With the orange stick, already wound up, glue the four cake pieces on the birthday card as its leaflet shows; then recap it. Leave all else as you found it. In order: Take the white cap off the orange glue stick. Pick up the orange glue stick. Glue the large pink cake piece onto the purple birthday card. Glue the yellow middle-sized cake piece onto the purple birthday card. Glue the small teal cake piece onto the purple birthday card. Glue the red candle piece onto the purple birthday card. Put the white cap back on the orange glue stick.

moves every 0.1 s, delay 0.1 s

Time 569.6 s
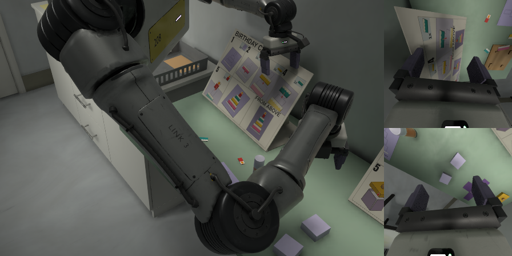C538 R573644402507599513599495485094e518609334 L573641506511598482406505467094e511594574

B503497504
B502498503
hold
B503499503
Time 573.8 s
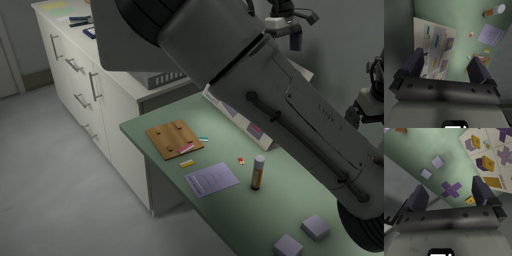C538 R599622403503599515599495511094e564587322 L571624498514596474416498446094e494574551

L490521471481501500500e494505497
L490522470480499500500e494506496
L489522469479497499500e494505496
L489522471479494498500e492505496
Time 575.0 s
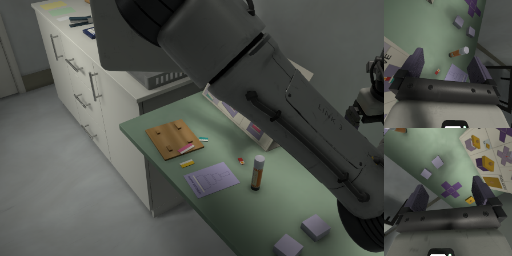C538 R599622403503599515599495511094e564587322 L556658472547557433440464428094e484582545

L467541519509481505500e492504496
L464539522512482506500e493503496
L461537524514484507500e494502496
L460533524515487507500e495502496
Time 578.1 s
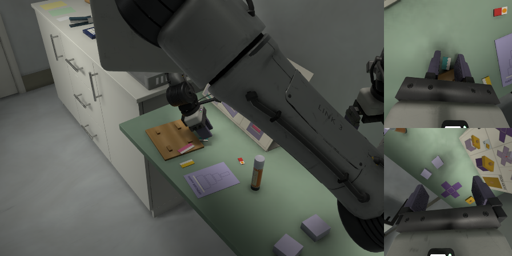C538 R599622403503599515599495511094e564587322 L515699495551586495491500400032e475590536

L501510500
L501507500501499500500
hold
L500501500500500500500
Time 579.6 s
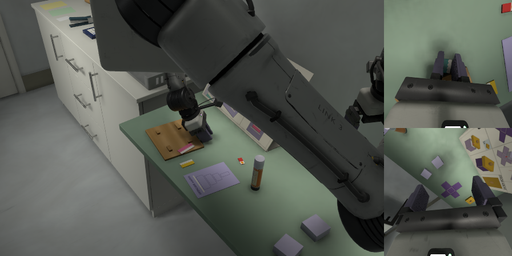C538 R599622403503599515599495511094e564587322 L516702495551586496491500400019e475592534

L500493499500500500504
L500486500500499500500
L500478501500498500500
L501478501500492499500
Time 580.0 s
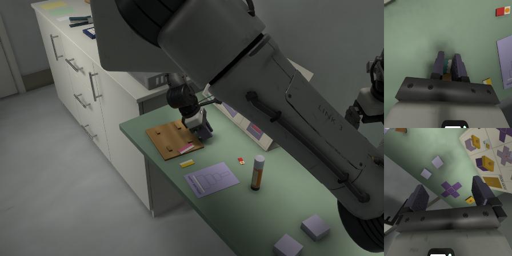C538 R599622403503599515599495511094e564587322 L516698495551586496492500400019e475590536

L502483502500484499500
L503490502500476500500
L503496503500470500500
L503500504500467500500
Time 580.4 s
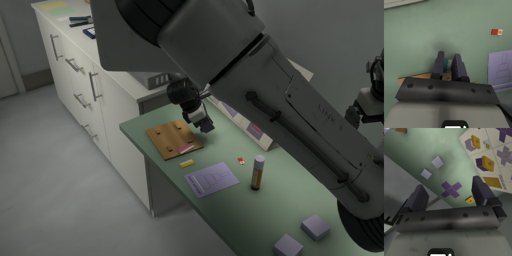C538 R599622403503599515599495511094e564587322 L517691496550586511520500402019e473587538

L502500504500466500500
L503500504500466500500
L503500503500466500500
L502503502500469500500
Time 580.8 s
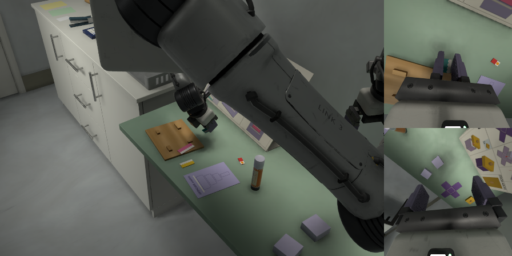C538 R599622403503599515599495511094e564587322 L518691498539586534566500425019e467593530

L501508502501475500500
L501513502501483500500
L501519500500491500500
L500520500
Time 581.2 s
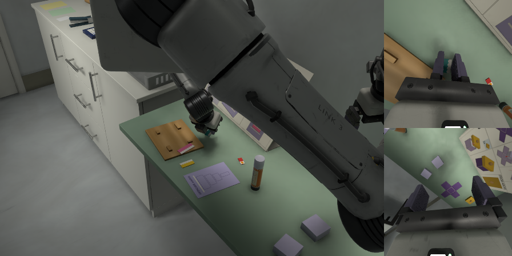C538 R599622403503599515599495511094e564587322 L518697499525585546588500452019e465601519

L499516500
L500511500
L500507500
hold
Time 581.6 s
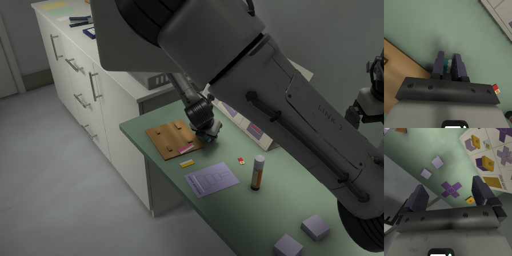C538 R599622403503599515599495511094e564587322 L518702499525585546588500452019e466603517

hold
R500500500500500500460 L500502500500500500537
R500500500500500500460
R500500499500500500460
hold
R500500500500500500460
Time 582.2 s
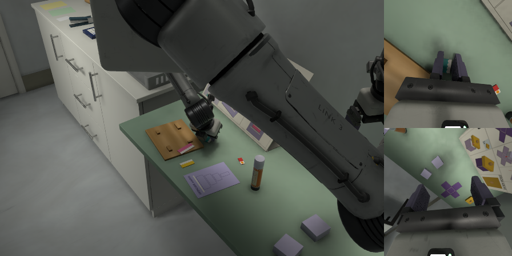C538 R599622403503599515599495511085e564587322 L519702498525585545588500452025e467603516

hold
hold
L496502502
R499500500
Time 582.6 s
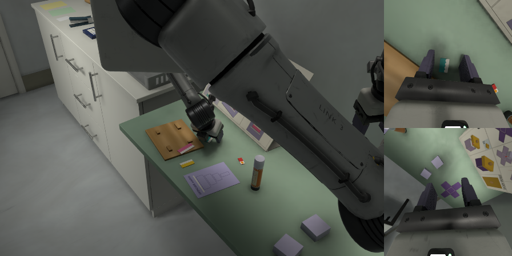C538 R599622403503599515599495511050e564587322 L519702498525586545588499452055e467604516

hold
R498501500 L497501502
R493502499503503503500 L497495502
R487504499507507506500 L498486502
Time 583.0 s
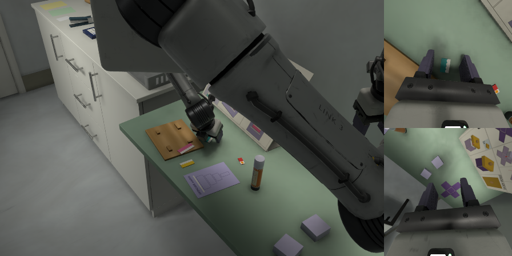C538 R599622403503599515599496510050e564587322 L518702498525586546588500452056e467604516

R478508497511512509500 L500473500
R469511497516517513500 L500463500
R463513496519520516500 L500459499500501500500
R462513495520520517500 L502460496500504500500
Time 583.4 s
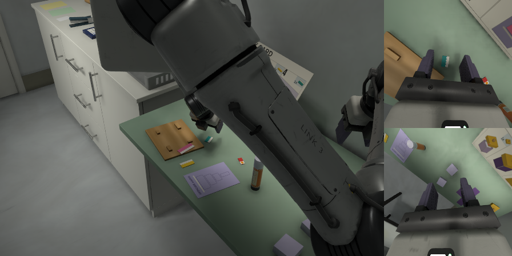C538 R585627401491592539598516486050e549597313 L518687498525586545588500452056e463596524

R463512495520521517500 L508468488500512499500
R463512495520521517500 L513477480500521499500
R463512495521521516500 L517484472501529499500
R464511495521521516500 L520489467501533499500
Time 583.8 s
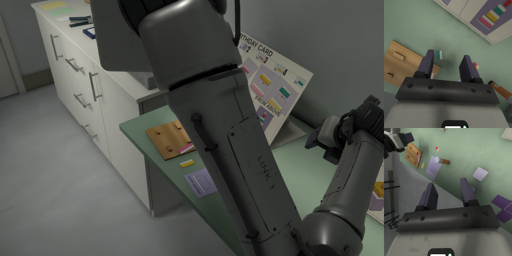C538 R571631399486575565585543468050e532603305 L522676492535585538574499433056e465592529

R464511494520521517500 L520492464500535498500
R465512494520521517500 L520492464500536498500
R465511494521521517500e436501492 L519491464500536498500
R465511494521521516500 L519492464500536499500
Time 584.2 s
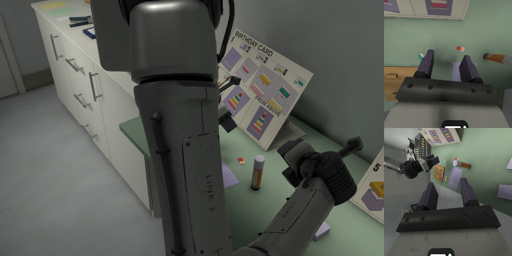C538 R553637397498544590554576464050e498606297 L532672474553584511523499403056e476594533

R466511493520521516500 L519492464500535499500
R467511493520521517500 L519492463499535499500
R467512492520521517500 L518492463499536499500
R466512492520521517500 L517491465500536499500
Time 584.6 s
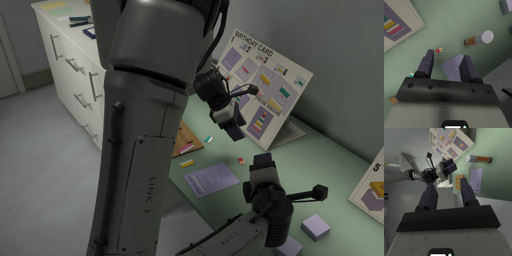C538 R541641394517520596526593475050e478605297 L539669460554583486476499403056e487595535

R466512492520521517500 L516491465500535499500
R467512491521521516500 L516493465499534499500
R467512491521522516500e441488549 L514496470499530499500
R467512491520522517500e450486548 L510500478500523499500
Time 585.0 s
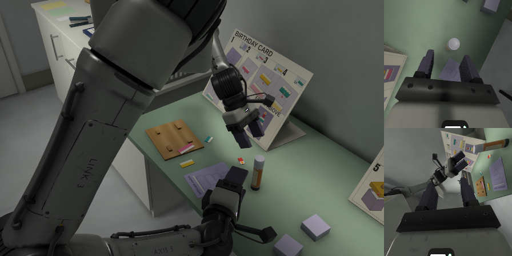C538 R526646389546499589497600502050e449602312 L546666445541582460431500428056e505596536

R467512490521521517500e459484545 L505504487500514500500
R468513489521520516500 L503505494499506500500
R469513490520520516500 L501503498
R471512492518518515500
